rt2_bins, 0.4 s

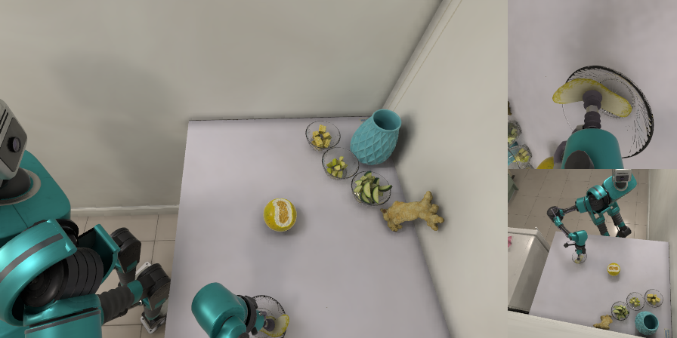R 271 -501 36, 29 -47 -83, -87 22 -44, 40. Camera 233 -491 737, 37 35 -86, 69 -73 0

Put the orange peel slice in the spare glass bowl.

0 122 138 151 128 128 128 0
